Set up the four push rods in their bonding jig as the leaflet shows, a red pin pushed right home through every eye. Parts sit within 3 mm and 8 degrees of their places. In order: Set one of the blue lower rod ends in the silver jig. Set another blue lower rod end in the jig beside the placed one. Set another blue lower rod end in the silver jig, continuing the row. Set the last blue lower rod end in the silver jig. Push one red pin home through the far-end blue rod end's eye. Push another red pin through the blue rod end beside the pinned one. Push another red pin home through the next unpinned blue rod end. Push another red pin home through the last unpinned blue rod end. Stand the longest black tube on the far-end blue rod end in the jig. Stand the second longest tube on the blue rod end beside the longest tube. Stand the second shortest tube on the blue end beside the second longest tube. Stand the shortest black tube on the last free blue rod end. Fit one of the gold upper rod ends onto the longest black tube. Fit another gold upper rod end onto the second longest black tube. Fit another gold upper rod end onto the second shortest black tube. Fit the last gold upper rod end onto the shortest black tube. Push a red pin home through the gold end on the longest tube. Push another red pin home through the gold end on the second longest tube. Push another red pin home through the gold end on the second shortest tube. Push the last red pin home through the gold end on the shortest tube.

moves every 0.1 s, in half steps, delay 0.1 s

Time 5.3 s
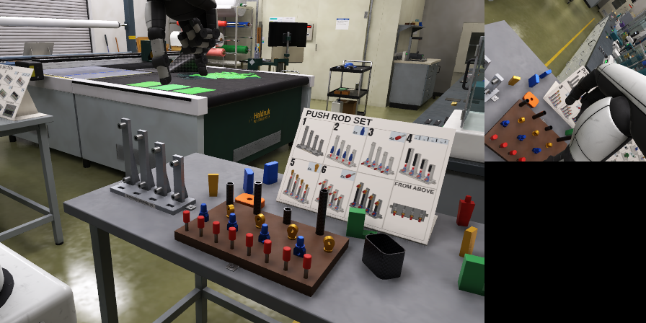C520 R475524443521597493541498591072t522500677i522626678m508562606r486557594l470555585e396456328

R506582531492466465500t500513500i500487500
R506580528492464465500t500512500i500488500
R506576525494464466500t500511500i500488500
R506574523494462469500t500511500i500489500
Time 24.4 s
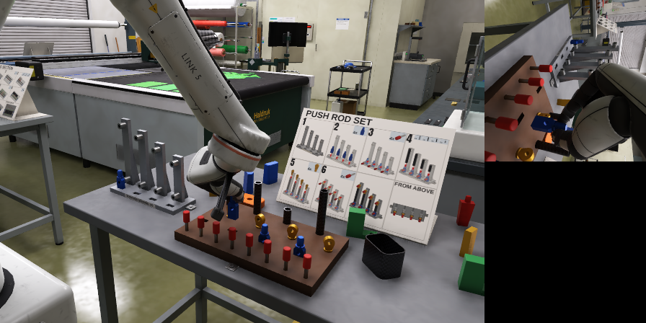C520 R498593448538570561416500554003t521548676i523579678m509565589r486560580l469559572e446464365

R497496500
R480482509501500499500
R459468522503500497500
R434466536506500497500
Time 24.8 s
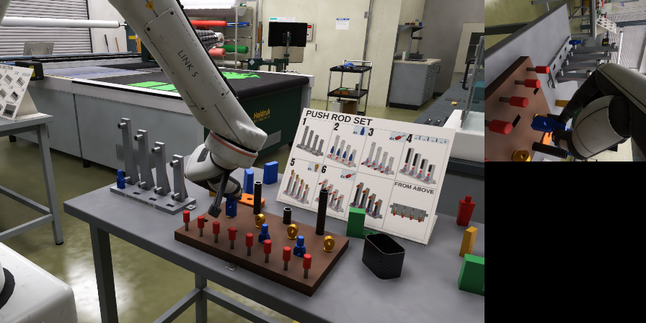C520 R495591450539569561416500554003t521548676i523579678m509565589r486560580l469559572e444463365

R416474546506500497500
R407486549506500497500
R405494549508500497500
R403500551508500497500
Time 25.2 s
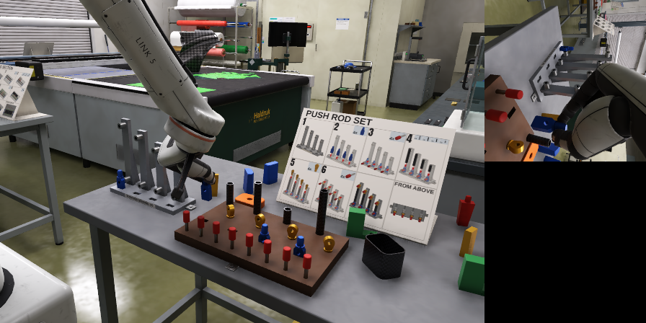C520 R478586460541566563416500555003t521548676i523579678m509565589r486560580l469559572e433459364

R403502551508500497500
R403500551508498497500
R403500548507498498500
R403500548507498498500
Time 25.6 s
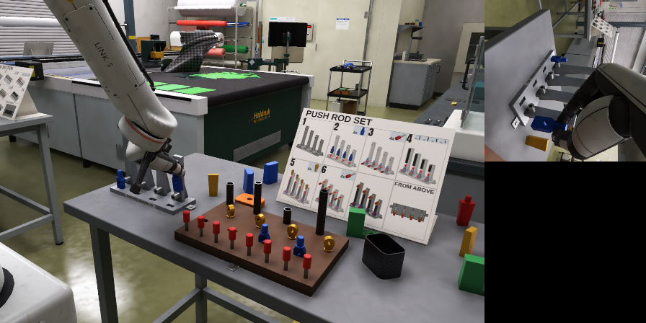C520 R457586472544562565417500555003t521548676i523579678m509565589r486560580l469559572e425457367

R405500549508498497500
R405500549508498497500
R406502551508498497500
R412510551507498498500
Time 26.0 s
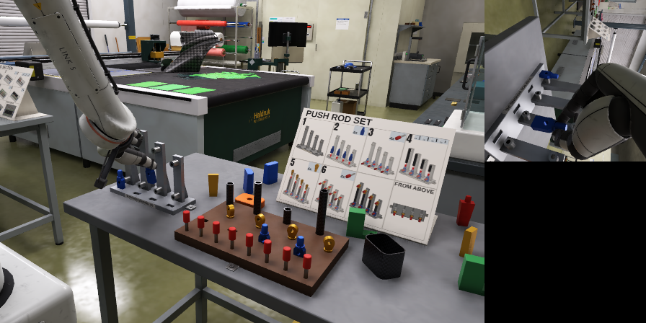C520 R437587483545558567417500556003t521548676i523579678m509565589r486560580l469559572e419457371

R424518549507498498500
R446532547507498498500
R468546544507498498500
R485552541507498498500
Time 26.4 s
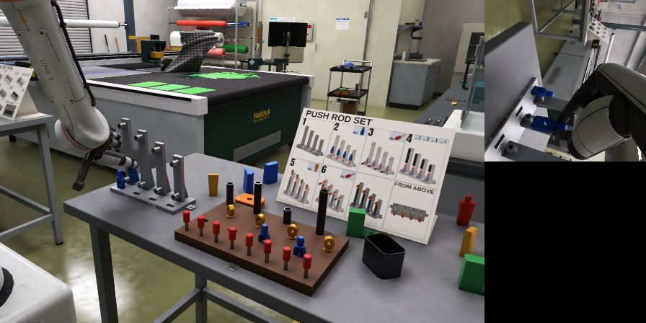C520 R422592494547555569417500556003t521548676i523579678m509565589r486560580l469559572e414461382

R492550534507498498500
R500542523t503514496i502487495r500501499
R504530513
R503514506
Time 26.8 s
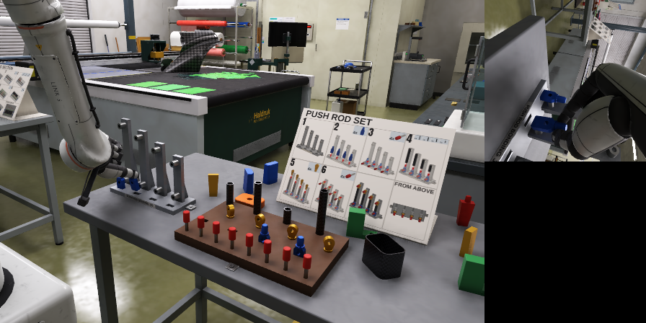C520 R421602501547553571417499556003t521548676i523579678m509565589r486561580l469559572e415469396

hold
hold
hold
R503498497
hold
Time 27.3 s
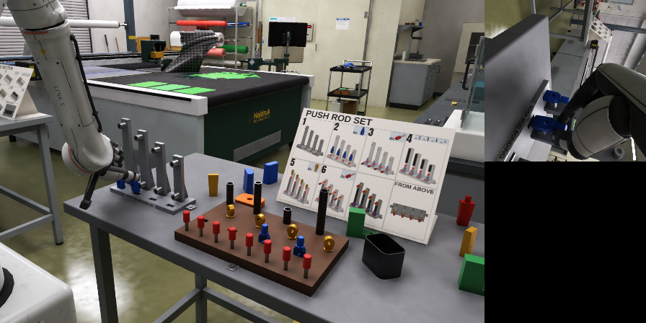C520 R421604502547552571417499555003t521548676i523579678m509565589r486561579l469559572e415471399

R501500499
R500504500499502499500
R501506499
R499502496
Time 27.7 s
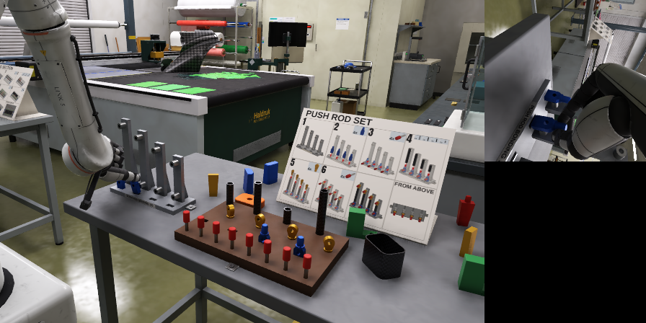C520 R421605502547553571417500556003t521548676i523579678m509565589r486561579l469559572e415471399

R498500493501500499500
R497500492
R500502494499500501500
R503500500494500503500
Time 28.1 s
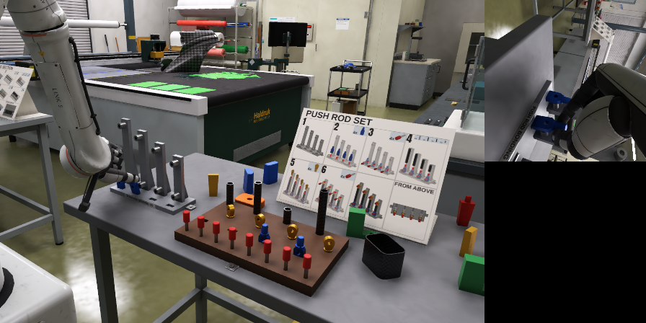C520 R421605501548552571417500556003t521548676i523579678m509565589r486561579l469559572e415472400

R504498504490500507500
R506498508485500510500
R509496508483500512500
R510494510482500513500
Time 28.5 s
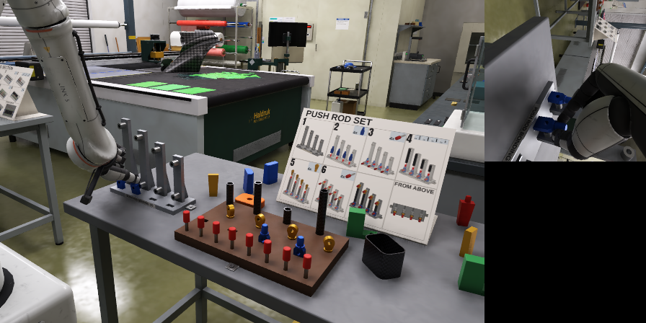C520 R421606502545561566417501556003t521548676i523579678m509565589r486561579l469559572e416471398

R509496506485500510500
R506496503492500506500
R503498500496500504500
hold
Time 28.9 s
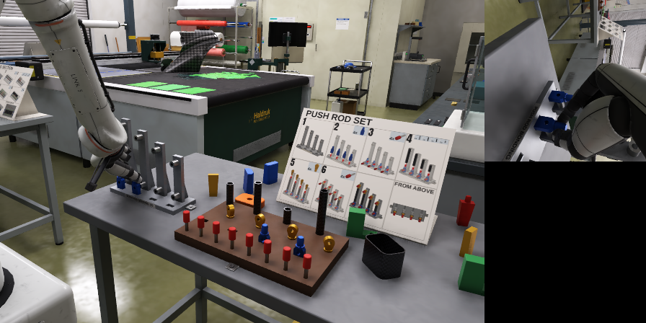C520 R423606504541569560417501556003t521548676i523579678m509565589r486561579l469559572e417469396

hold
hold
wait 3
R501498496
hold
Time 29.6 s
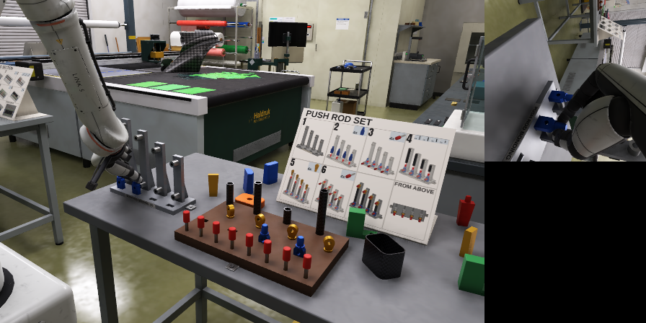C520 R423606504541570559417501556003t521548676i523579678m509565589r486561579l469559572e417469396

hold
hold
Rt501507498i501493498
Rt500499500i500499500
Ri500501500
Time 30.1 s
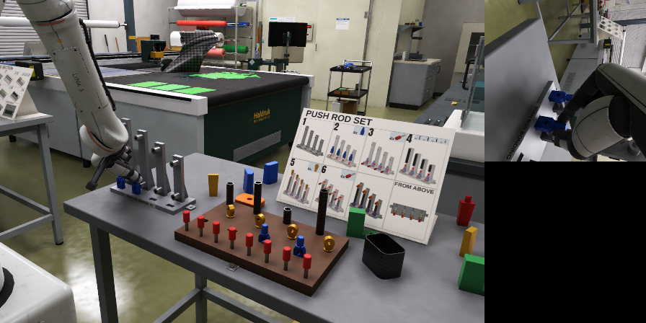C520 R423606504541570559417500556004t521547676i523579678m509565589r486561579l469559572e417469396

Rt500499500i500501500
Rt501499500i500502500
Rt500497500i499503500
Rt500491500i498513499m500497504r500500504l501498504
R496490490t500487500i499517499m500499505r500498505
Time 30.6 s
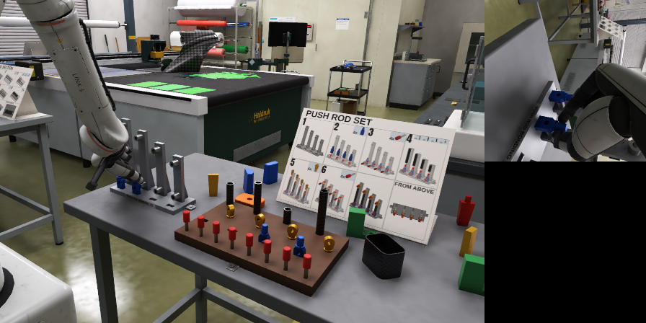C520 R423606504541570559417501556009t521544676i522583678m509564590r486561579l469559572e417469396

R485472475i499514500m500498510r500497510l501498508
R481456456t500496500m500500507
R489452445m500500503r500500505l500500504
R513460438t500501500m500500503r500500503l500500502
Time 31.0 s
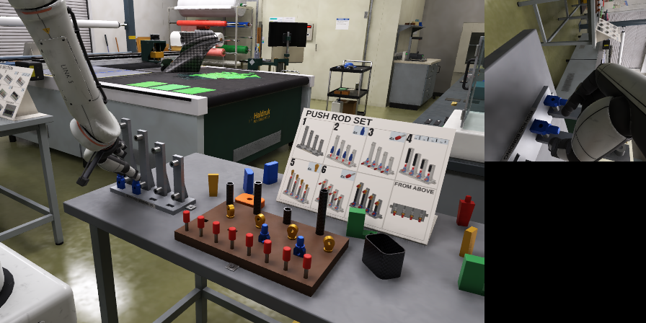C520 R420600497541569560417500556027t521533676i521599678m509562599r486558590l469556581e416465390

R553478434r500500503l500500502
R582492435m499500503l501500502
R591498438m499500503r500499502
R594498438m500500503l501499501
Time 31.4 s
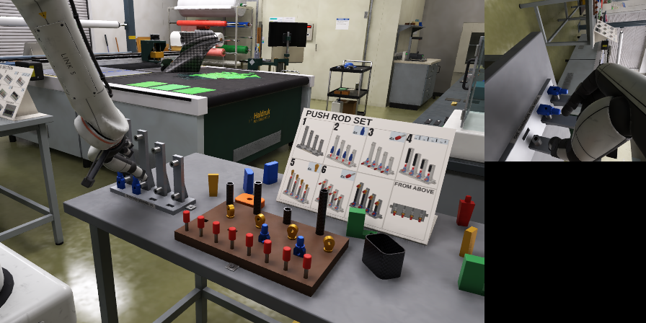C520 R432596484540569560417500556026t521533676i521599678m509562602r486558593l470556583e418460378

R595498436499500499500m500500503l500499501
R595500436
R594500441
R597498443
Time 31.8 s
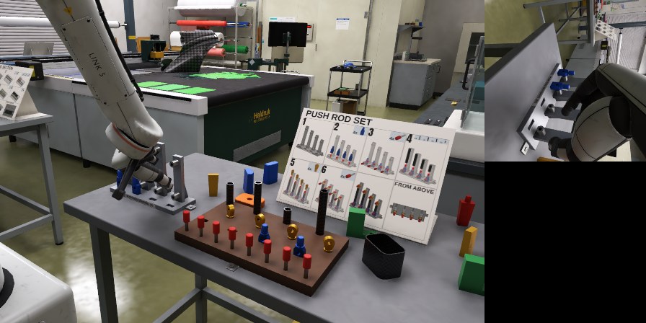C520 R451595470539569561416499555026t521533676i521600678m509561605r486557594l469555584e425459372

R601498445
R600500446497500500500
R600500449
R601498448
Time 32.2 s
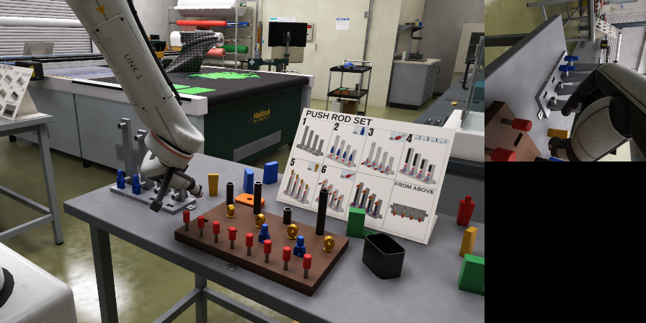C520 R472595459538569561416499554026t521533676i521600678m509561605r486557594l469555584e434460369

R600498449
R600498449
R601500448
R600498449
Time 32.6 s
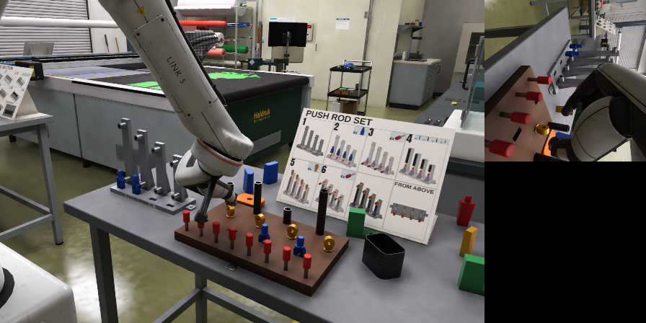C520 R493594448538569561416499554026t521533676i521600678m509561605r486557594l469555584e443463365

R598498450
R586498455496500499500
R569500464
R546500475499502499500
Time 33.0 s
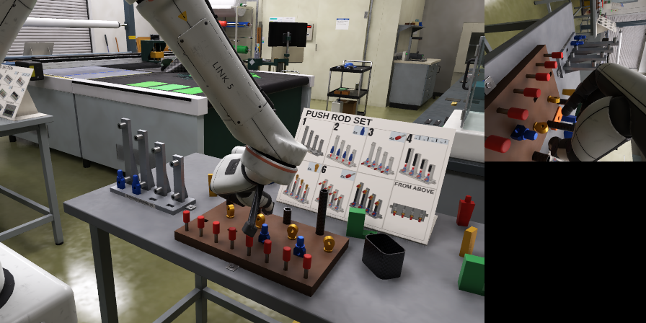C520 R513594438538570561415499553026t521533676i521600678m509561605r486557594l469555584e454467362

R522500488
hold
R499498499
hold
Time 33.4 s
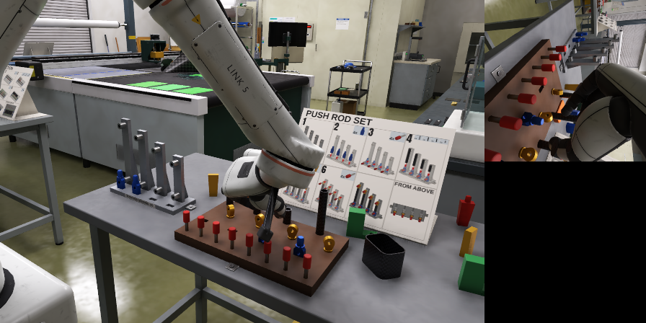C520 R517594436538570561416499554026t521533676i521600678m509561605r486557594l469555584e457469361

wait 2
R499498501
hold
R499498501
hold
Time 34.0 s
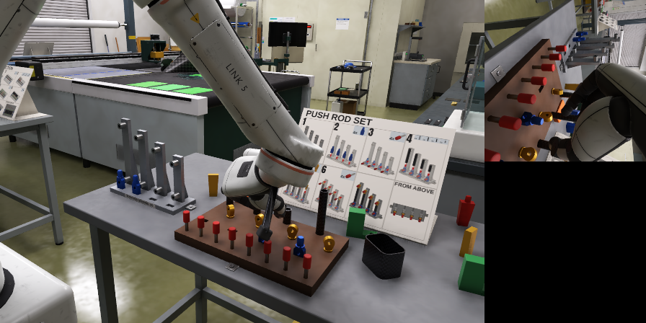C520 R517594436539570560416500554026t521533676i521600678m509561605r486557594l469555584e456469361

hold
R499518499t500502500i500497500
R497538500t500505500i500494500
R497546500i500494500
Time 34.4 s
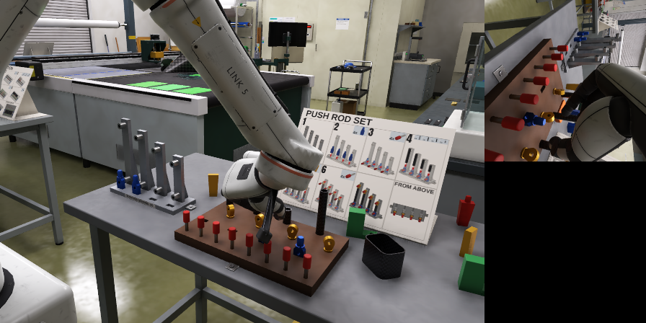C520 R517597436539570560416500554024t521535676i521598678m509561605r486557594l469555584e457469361

R497538500t500504500i500493499
R497530497t500503500i500493499
R497526497t500503500i500494500
R499516499t500504500
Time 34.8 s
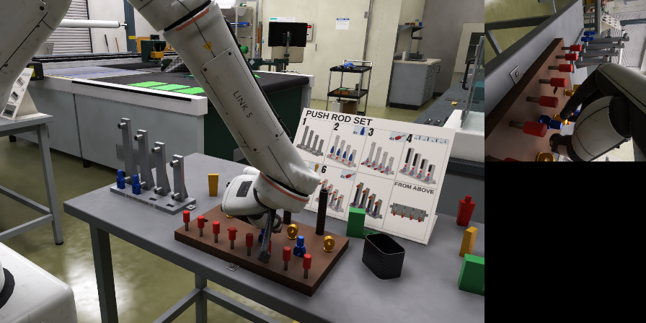C520 R517605437539570560416500554015t522540676i522590678m509561605r486557594l469555584e462474363

Rt499504500i500496500
Rt500504500i501494500
Rt500504500
Rt500504500i500495500
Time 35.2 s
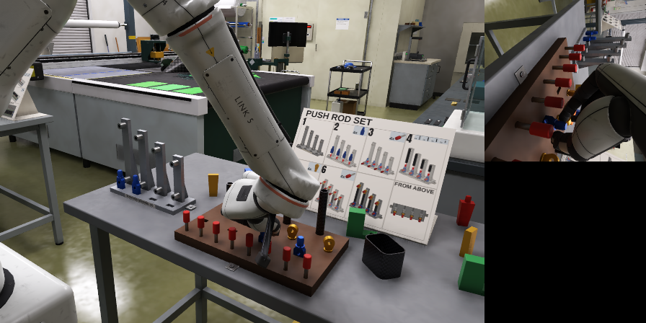C520 R517606437539570560416500554007t521545677i523584678m509561605r486557594l469555584e464475364

Rt500504500i500494500
Rt500504500i500499500
Rt500502499i501496498
Rt501507498i502491497m500500497r500501497l501500498
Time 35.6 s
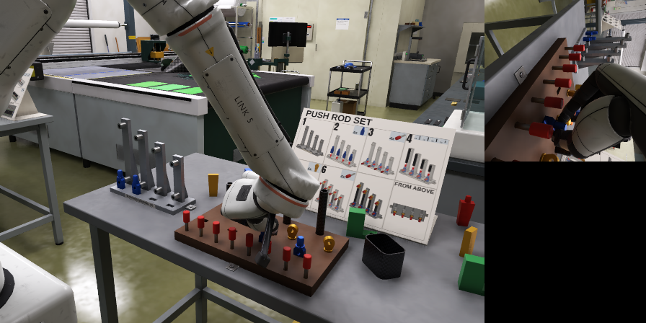C520 R517606437539570560416500554003t521548677i522582679m509562605r486557594l469555584e464475364

Rt501512496i502486495m500499495r500500496l501501496
Rt501513496i502486495r500500496
Rt501513496m500500495r500500496l501501496
Rm500500495r500500496l501501497
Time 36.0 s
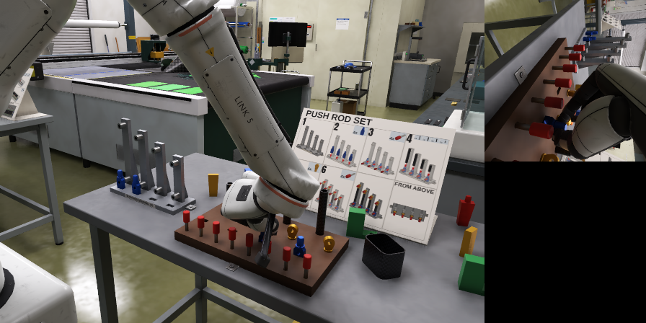C520 R517607437539570560416500554001t522548676i523580678m509561601r486557590l470556580e464475364

R499496499r500500496l501501497
R499484499m500500496r500501496l500501497
R499468499m500500496r500501496l500501497
R499458499
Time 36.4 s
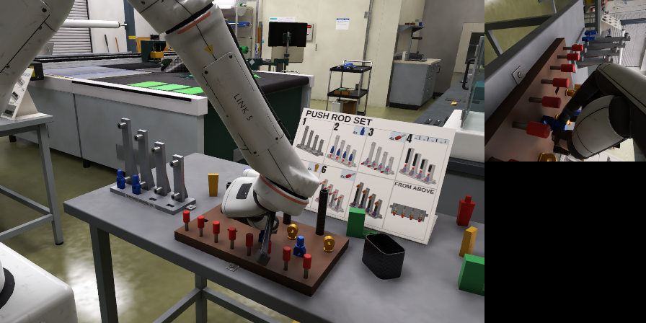C520 R517604437539570560416500554001t522548676i523580678m509562595r486558585l470558576e463474363

R499458499m500500496r499501497l500501497
R499454499
R499454499i502487496m500501497r499502498
R499470499
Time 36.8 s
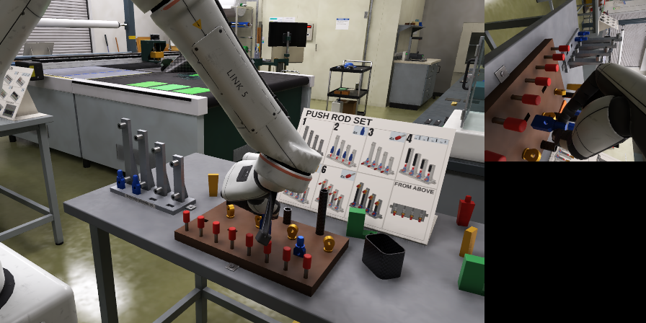C520 R517595436539570560416500554001t521548676i523579678m509562591r486558581l469559573e458470362

Rm500502498r500502498l500500499
hold
hold
R478482512501500499500
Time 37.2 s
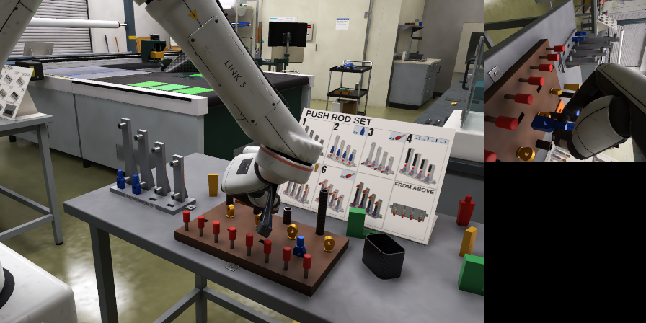C520 R517593437539570560416500554002t521548676i523579678m509564589r486560579l469559572e455468361

R455466526504500499500
R428464539506500497500
R412474548506500497500
R402486552506502497500
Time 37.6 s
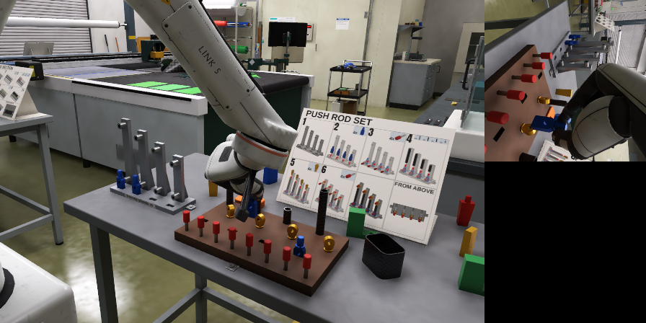C520 R506587443540568562416500554002t521548676i523579678m509564589r486560579l469559572e448464361

R402496552506502497500
R402500552507500498500
R402500552508498497500
R399500552508498497500
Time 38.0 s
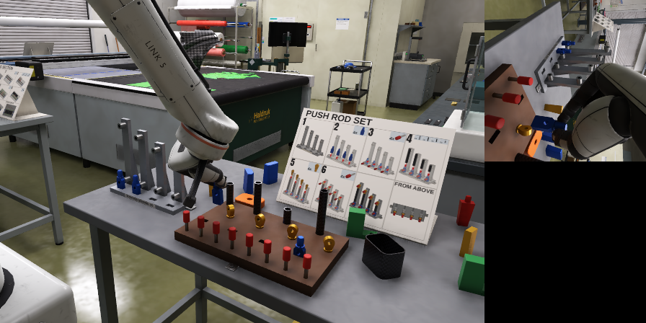C520 R485586455543565563417500556002t521548676i523579678m509564589r486560579l469559572e436459363

R400500551507500498500
R400500551507500498500t503513496r499501500
R400500554508498497500
R400500554510498498500
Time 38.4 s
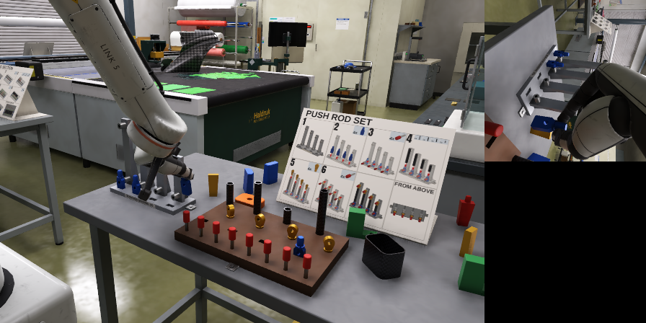C520 R464586467545561565418500557002t521548676i523579678m509564589r485561579l469559572e427457365

R402500552508500500500
R406506554507500498500
R415514554508498497500
R440532550508498497500
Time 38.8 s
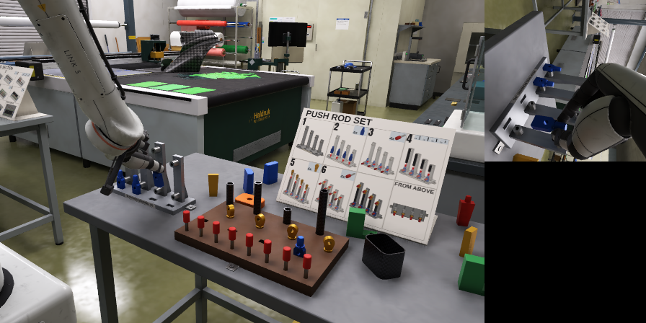C520 R443588479547558567418499558002t522548676i523579678m509564589r485561579l469559572e421457370

R463546547507498498500
R484552543506498500500
R492552537506498500500
R498544525
